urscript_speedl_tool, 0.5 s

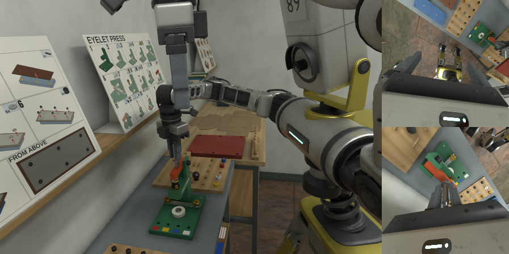R -81 372 729, 0 100 0, 69 0 -72, 19. L -21 81 383, 0 100 0, -4 0 100, 110. Base. Camera 1429, -3 35 94, 100 8 0

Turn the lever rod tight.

speedl(in_tool([0.000, 0.000, 0.000, 0.00, 0.00, 0.15]), a=5) # right
rq_move(254) # right
speedl(in_tool([0.000, 0.000, 0.000, 0.00, 0.00, 0.00]), a=5) # left
rq_move(0) # left
set_base([0.000, 0.000, 0.000])
